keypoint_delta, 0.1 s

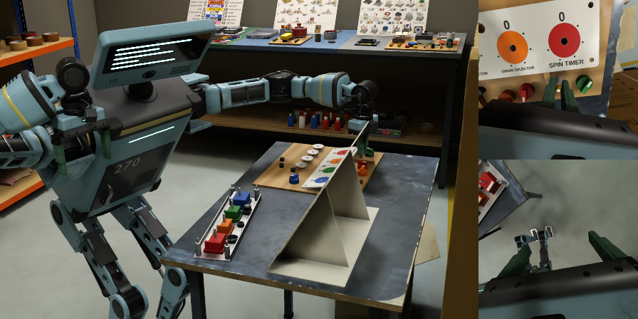R -383 498 1268, 0 100 0, -68 0 -74, 110. L 393 733 1861, 0 100 1, 71 -1 71, 11. Base. Camera 776, -1 37 93, 100 4 0

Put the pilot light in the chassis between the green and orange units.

R500500500 L491481491492501491508501507 B500500500
